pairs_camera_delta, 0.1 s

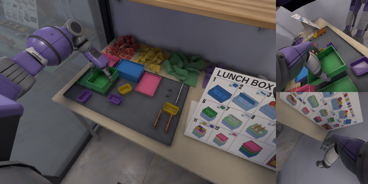R 327 174 226, -9 100 -4, 68 9 73, 46, tips 15 16 124, 21 78 125, 4 78 125, -12 79 122. L -174 -79 644, 0 58 81, -90 -35 25, 60, tips 15 5 124, 16 -97 126, 7 -45 63, -10 -43 56. Base. Head 24 54. Camera 567, 0 -59 -81

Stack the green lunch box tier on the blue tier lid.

R: position x=+0 y=+0 z=+0 grip=-1 thumb thumb_x=+0 thumb_y=+0 thumb_z=+1 index index_x=+0 index_y=+0 index_z=+0 middle middle_x=+0 middle_y=+0 middle_z=+0 ring ring_x=+0 ring_y=+0 ring_z=+0 | L: position x=+8 y=-16 z=-12 rotation rx=-0.5 ry=-3.2 rz=-4.5 grip=-15 thumb thumb_x=+0 thumb_y=-19 thumb_z=+2 index index_x=+0 index_y=+16 index_z=+2 middle middle_x=+0 middle_y=+0 middle_z=+0 ring ring_x=+0 ring_y=+1 ring_z=+1 | base forward=+0 left=+0 turn_left=+0.0 | head pan=+0.0 tilt=-0.1
